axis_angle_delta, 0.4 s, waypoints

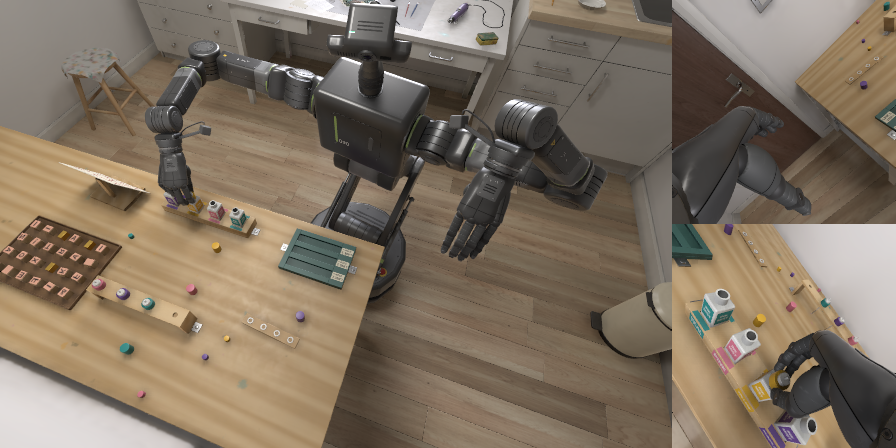R 463 -363 96, 0 0 -100, 80 59 0, 19, tips 15 30 124, 24 64 125, 6 63 125, -10 40 60, -21 39 54. L 348 351 336, 0 0 -100, -100 0 0, 96, tips 15 12 123, 21 -106 124, 4 -106 125, -13 -107 122, -28 -104 102. Base. Camera 794 308 901, -48 -25 -84, -50 87 2

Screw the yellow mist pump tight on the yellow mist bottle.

right position: 0.0 0.0 -0.1; rotation: 0.00 0.00 -1.00 42.7; gripper: 0.4; thumb: 0.3 1.7 -0.5; index: -0.1 -0.8 -0.2; middle: 0.0 -0.9 -0.3; ring: 0.0 0.1 -0.3; little: 0.0 0.1 -0.2
left position: 0.0 0.0 0.0
base: 0.0 0.0 0.0
